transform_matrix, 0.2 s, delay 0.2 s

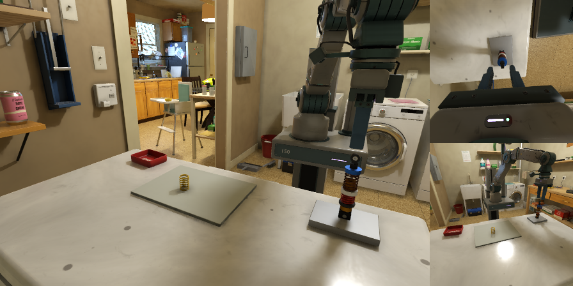R 644 165 182, 0 0 -100, -100 3 0, 36. Camera 1136 150 307, -83 -48 -30, -50 87 0
matrix: -0.030 -1.000 -0.005 0.644 -1.000 0.030 -0.002 0.165 0.002 0.005 -1.000 0.182; gripper: 0.036

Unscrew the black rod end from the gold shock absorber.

matrix: -0.026 -1.000 -0.002 0.643 -1.000 0.026 -0.001 0.166 0.001 0.002 -1.000 0.178
